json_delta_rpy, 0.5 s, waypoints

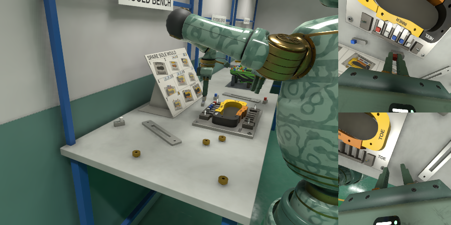R 494 -93 101, 5 19 -98, 97 -26 0, 33. L 509 194 112, 0 0 -100, -80 60 0, 12. Base. Camera -361 749 409, 85 -37 -37, -39 -92 3

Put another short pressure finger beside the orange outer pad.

{"right": {"position": {"x": 30.0, "y": -91.6, "z": -0.3}, "rotation": {"roll": -7.9, "pitch": 2.2, "yaw": -34.6}}, "left": {"position": {"x": -68.9, "y": -85.8, "z": 0.5}, "rotation": {"roll": -0.1, "pitch": 0.4, "yaw": -50.6}, "grip": 0.00}, "base": {"forward": -0.1, "left": 0.1, "turn_left": 0.0}}
